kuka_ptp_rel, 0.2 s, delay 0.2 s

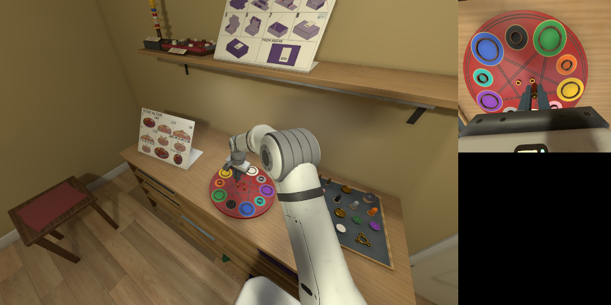R joints -48 46 83 0 50 48, 479 468 93, 1 1 -100, 0 100 1, 11. Torso joints 483. Base. Camera -6 197 743, 63 42 -65, 55 -83 0

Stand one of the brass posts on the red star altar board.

PTP_REL {A1 0.01, A2 0.10, A3 -0.07, A4 0.01, A5 -0.02, A6 -0.01}
GRIP(0.0)
